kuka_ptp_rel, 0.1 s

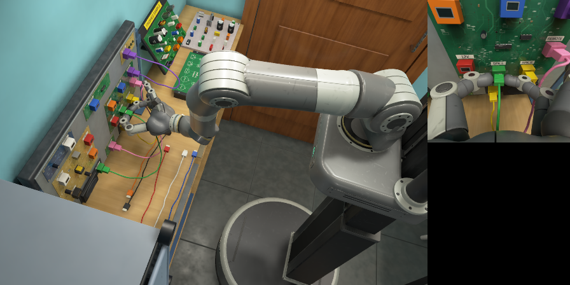R joints -23 77 -21 107 40 -86 138, 746 -4 982, 97 -5 -25, -6 -100 -2, 18, tips 0 -23 158, 30 124 158, 0 19 159, -30 124 157. Torso joints 984. Base. Camera 342 651 1946, 8 -56 -83, -95 -31 11

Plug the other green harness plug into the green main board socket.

PTP_REL {A1 0.05, A2 0.14, A3 0.08, A4 -0.08, A5 0.33, A6 -0.40, A7 0.07}
GRIP(23.8)
SET_middle({middle_x 0.0, middle_y 1.4, middle_z 0.5})
